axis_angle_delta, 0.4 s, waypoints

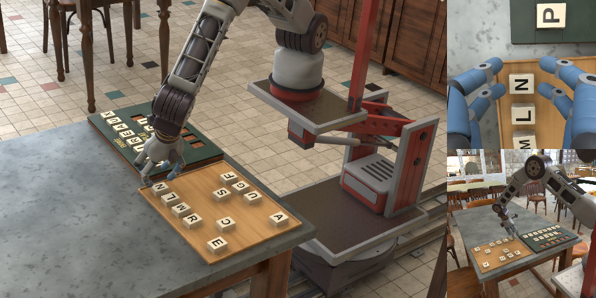R 875 168 53, 0 -35 -94, -100 0 0, 42, tips 18 -29 147, 18 29 147, -18 29 146, -18 -29 146. Base. Camera 1491 1342 936, -49 -70 -52, -83 55 4

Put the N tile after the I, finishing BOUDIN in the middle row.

position: 0.0 -0.1 -2.0; rotation: 0.21 -0.24 -0.95 0.5; gripper: 4.2; thumb: 0.0 0.0 0.0; index: 0.0 0.0 0.0; middle: 0.0 0.0 0.0; ring: 0.0 0.0 0.0
base: 0.0 0.0 0.0
